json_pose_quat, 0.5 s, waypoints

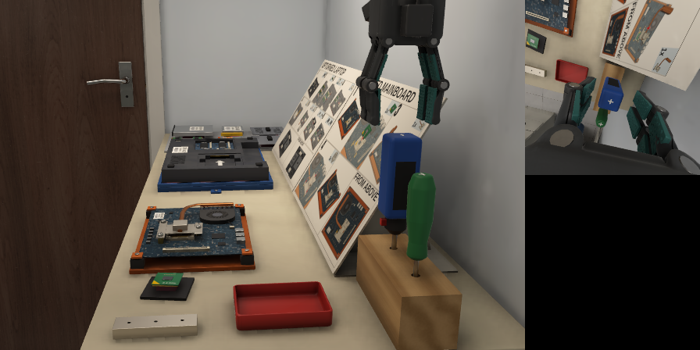R 885 43 256, 0 0 -100, 95 31 0, 64. Base. Camera 874 -703 365, -22 94 -26, 97 22 0
{"arm": {"position": [0.885, 0.043, 0.256], "rotation": [0.000, 0.585, 0.811, 0.000], "gripper": 0.064}, "base": [0.000, 0.000, 0.000]}

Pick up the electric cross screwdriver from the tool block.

{"arm": {"position": [0.891, 0.029, 0.193], "rotation": [-0.002, 0.588, 0.809, -0.003], "gripper": 0.056}}
